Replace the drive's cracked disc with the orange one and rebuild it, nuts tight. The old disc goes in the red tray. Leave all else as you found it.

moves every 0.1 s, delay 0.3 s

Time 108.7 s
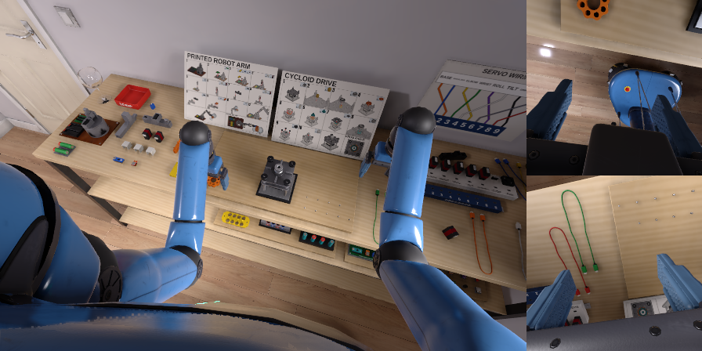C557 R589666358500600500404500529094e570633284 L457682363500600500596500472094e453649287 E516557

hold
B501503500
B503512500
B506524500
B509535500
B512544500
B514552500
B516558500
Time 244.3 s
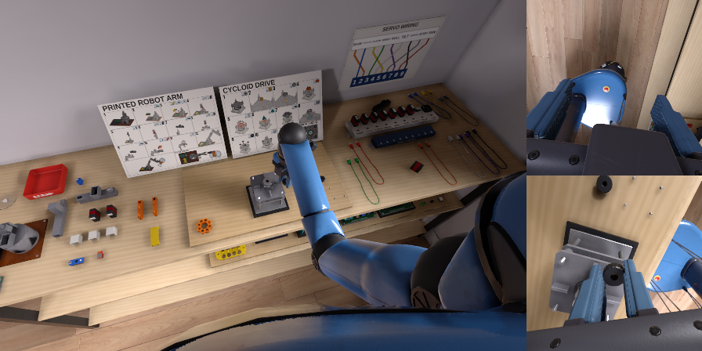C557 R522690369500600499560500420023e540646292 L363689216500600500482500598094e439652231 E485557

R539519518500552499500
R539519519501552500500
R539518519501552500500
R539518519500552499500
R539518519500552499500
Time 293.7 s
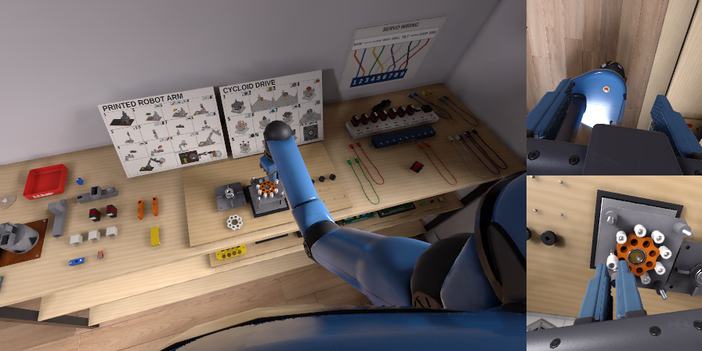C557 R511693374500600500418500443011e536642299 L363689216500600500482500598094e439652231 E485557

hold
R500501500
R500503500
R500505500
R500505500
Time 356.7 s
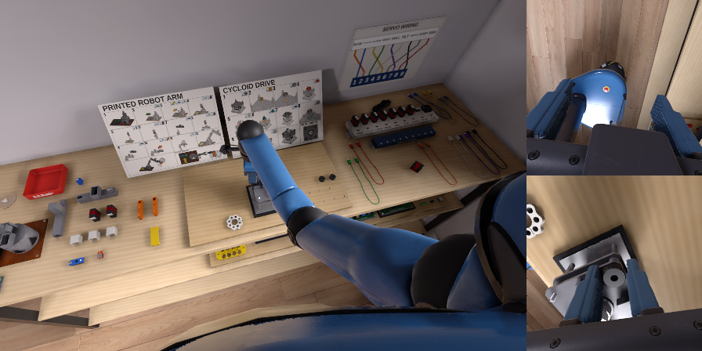C557 R491696377500600500488500599030e527637305 L363689216500600500482500598094e439652231 E485557

R500499499500442500500
R500500499500442500500
R500500500500441500500
R500499500500441500500
R500499500500441500500
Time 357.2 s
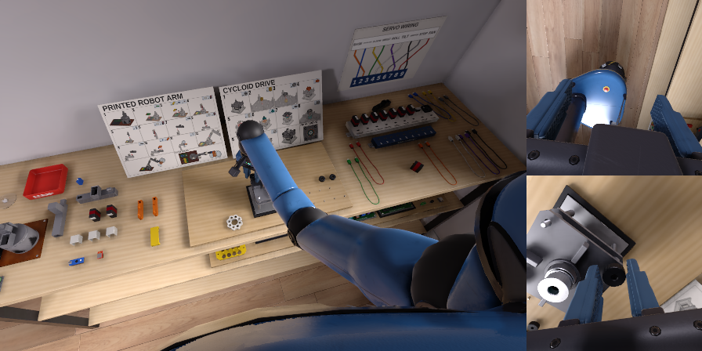C557 R491696377500600500405500532030e527637305 L363689216500600500482500598094e439652231 E485557

R500500500500441500500
R500500500500442500500
R500500500500442499500
R500500500500441499500
R500499500500441500500
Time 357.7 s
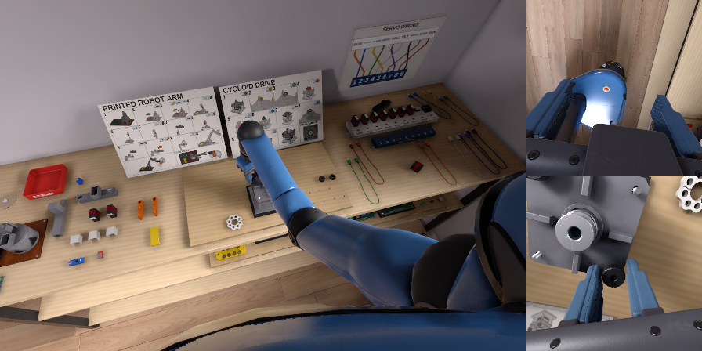C557 R491696377499600500430500428030e527637305 L363689216500600500482500598094e439652231 E485557

R501499500500441500500
R501500500500442500500
R500500500500446500470
R500500500500466500500
R500500499500488500500
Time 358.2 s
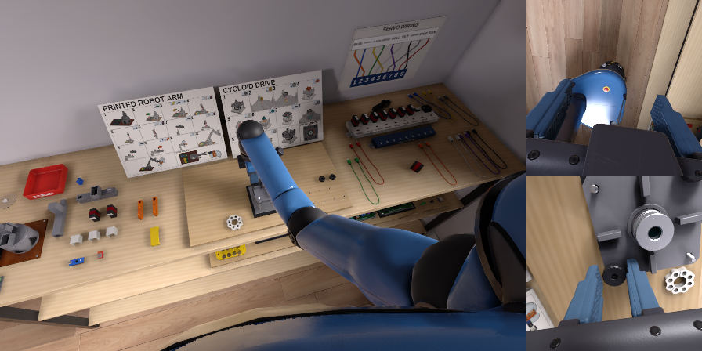C557 R491695377500600500534500406030e527637305 L363689216500600500482500598094e439652231 E485557

hold
hold
hold
R500500500500504500500
R500500500500525500500
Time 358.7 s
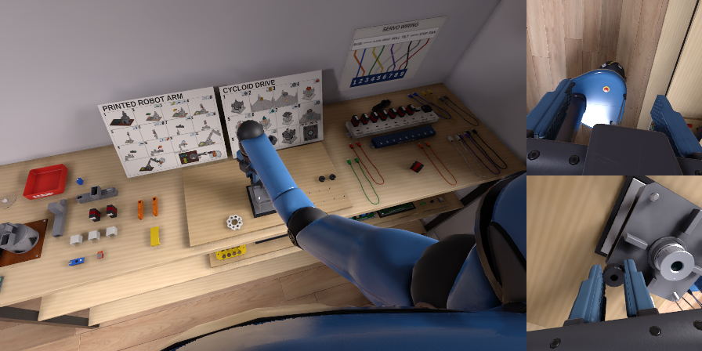C557 R491696377500600500577500436024e527637305 L363689216500600500482500598094e439652231 E485557

R500500500500547500500
R500500500500557500500
R500500500500559500500
R500500500500559500500
R500500500500559500500
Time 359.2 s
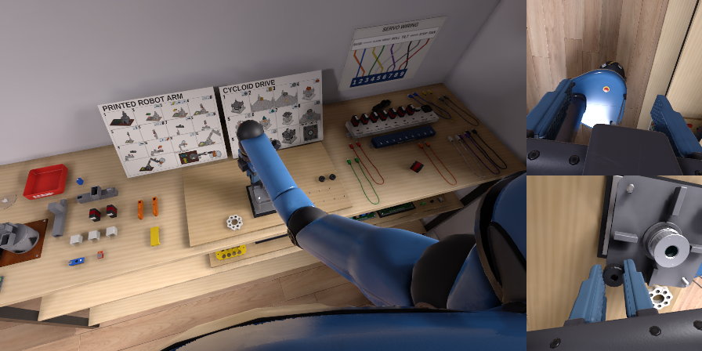C557 R491696377500600500548500412023e526636305 L363689216500600500482500598094e439652231 E485557

R500500500500558500500
R500500500500558500500
R500500500500559500500
R500500500500559500500
R500500500500559500500
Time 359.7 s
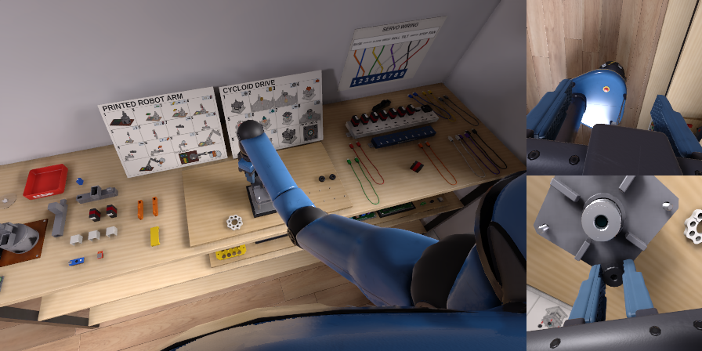C557 R491696377500600500442500418023e527636305 L363689216500600500482500598094e439652231 E485557

R500500500500559500500
R500500500500559500500
R500500500500558500500
R500500500500559500500
R500500500500559500500
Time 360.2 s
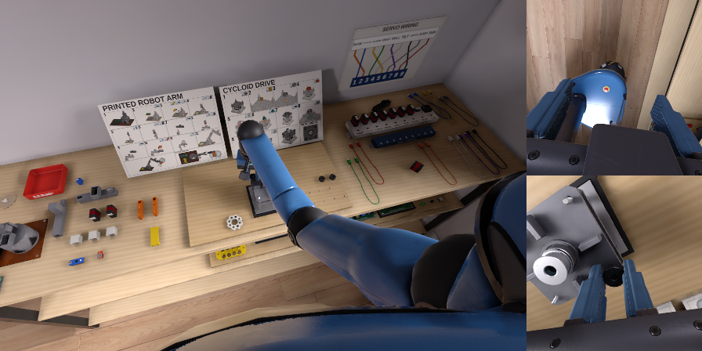C557 R491696377500600500402500517023e527637305 L363689216500600500482500598094e439652231 E485557

R500500500500558500500
R500500500500558500500
R500500500500559500500
R500500500500559500500
R500500500500559500500
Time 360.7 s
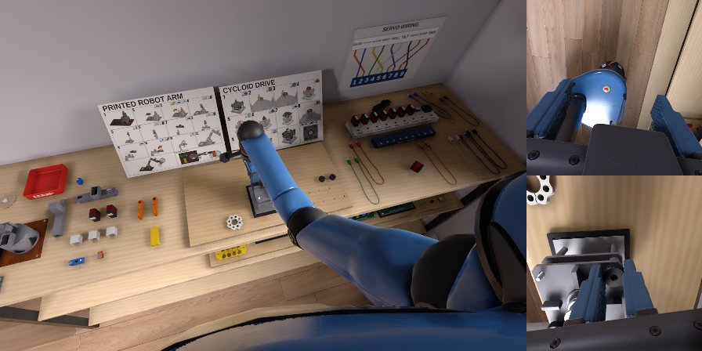C557 R491696377500600500473500596023e527637305 L363689216500600500482500598094e439652231 E485557

R500500500500555500510
R500500500500534500507
hold
hold
R500500500500500500500
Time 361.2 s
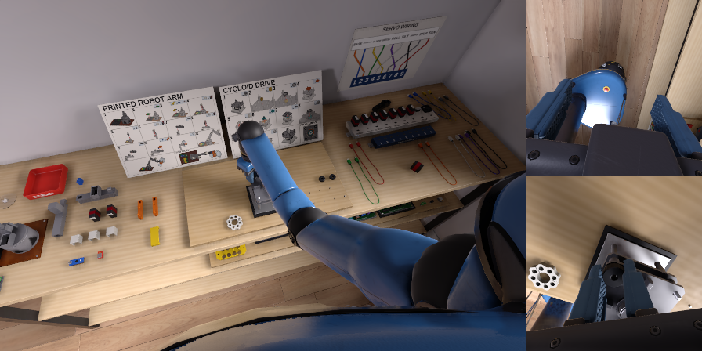C557 R491696377500600500573500568023e527637305 L363689216500600500482500598094e439652231 E485557

hold
hold
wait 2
R500499500500475500500
R500499500500450500500
R500500499500442500500
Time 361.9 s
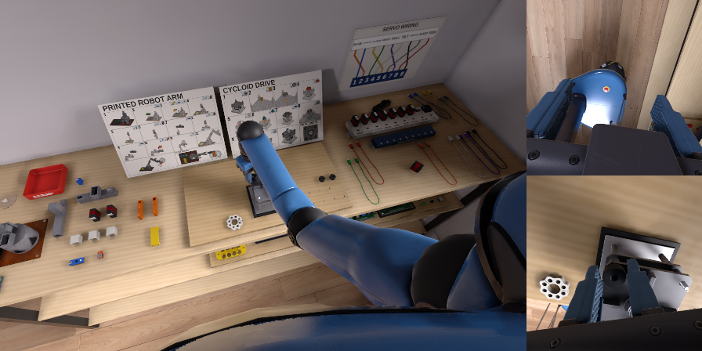C557 R491696377500600500580500560030e527637305 L363689216500600500482500598094e439652231 E485557

R500500499500442500500
R500500500500442500500
R500499500500441500500
R500499500500441500500
R500500500500441500500
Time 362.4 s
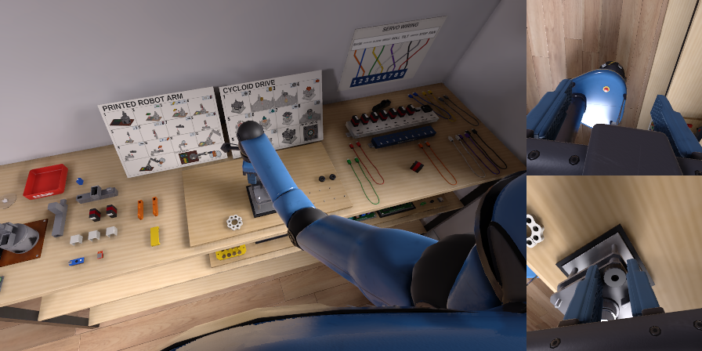C557 R491696377500600500500500600030e527637305 L363689216500600500482500598094e439652231 E485557

R501500500500441500500
R501500500500441500500
R500500500500442499500
R500500500500442499500
R500499500500441500500
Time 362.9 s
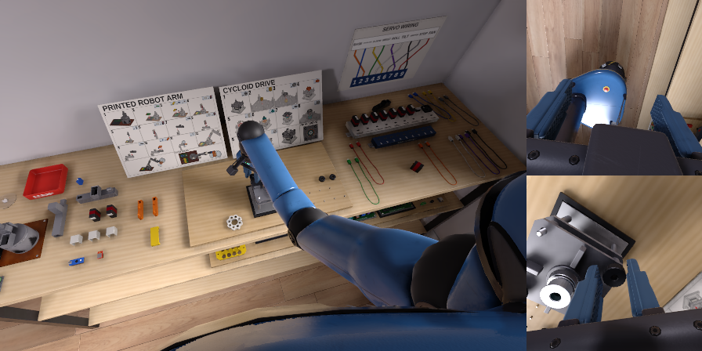C557 R491696377500600500409499542030e527637305 L363689216500600500482500598094e439652231 E485557

R500500500500441500500
R500500500500442500500
R500500500500442500500
R500499500500441500500
R500499499500441500500
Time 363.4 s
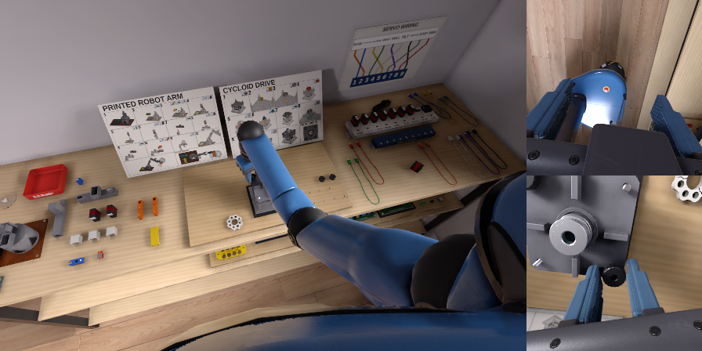C557 R491696377500600500423500437030e527637305 L363689216500600500482500598094e439652231 E485557

R500500500500442500500
R500500500500441499500
R500500500500441500500
R500500499500446500470
R501500500500466500500
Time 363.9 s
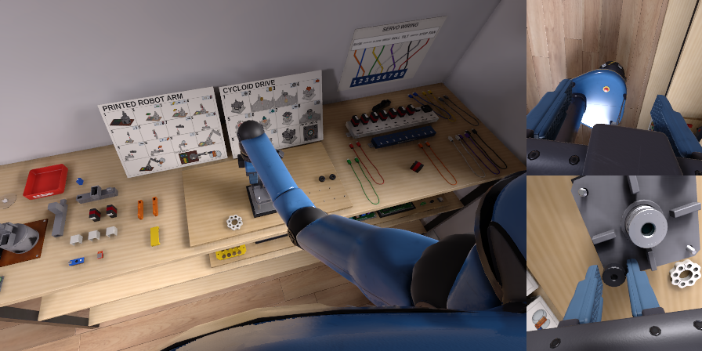C557 R491696377500600500523500403030e527637305 L363689216500600500482500598094e439652231 E485557

hold
hold
hold
hold
R500499499500504500500
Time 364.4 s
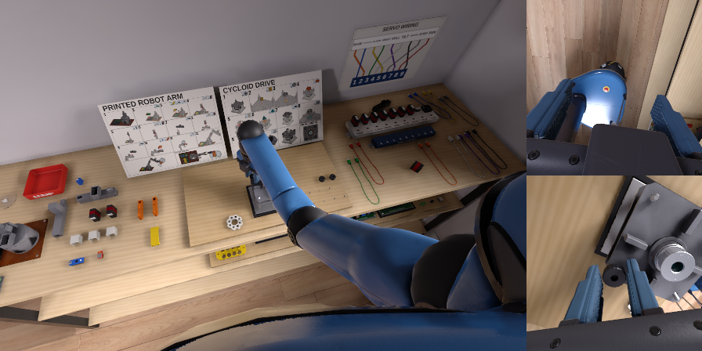C557 R491696377500600500577500436024e527636305 L363689216500600500482500598094e439652231 E485557

R500500499500525500500
R500500499500547500500
R500500500500556500500
R500500500500558500500
R500500500500559500500
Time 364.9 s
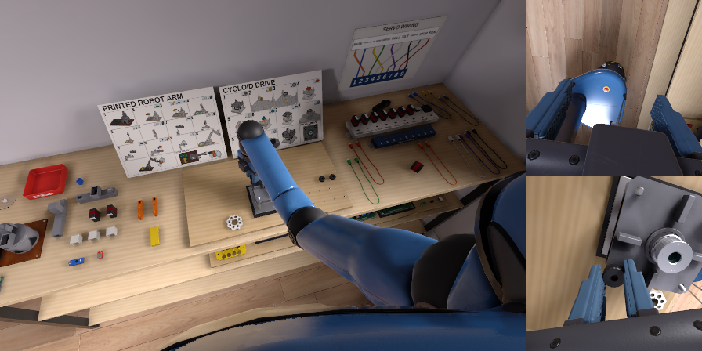C557 R491696377500600500557500418024e527637305 L363689216500600500482500598094e439652231 E485557

R500500500500559500500
R500500500500559500500
R500500500500559500500
R500500500500559500500
R500500500500559500500
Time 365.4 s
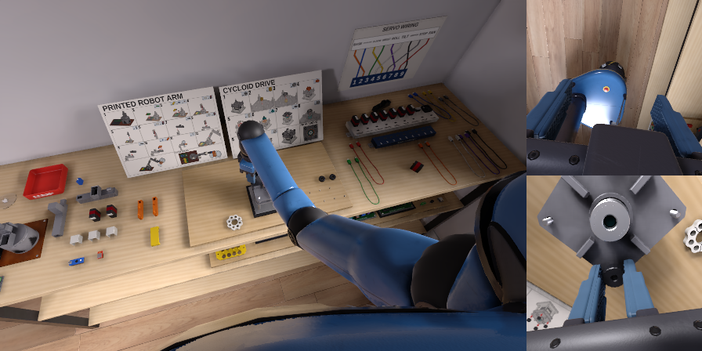C557 R491696377500600500451500413024e527637305 L363689216500600500482500598094e439652231 E485557

R500500500500558500500
R500500500500558500500
R500500500500559500500
R500500500500559500500
R500500500500559500500
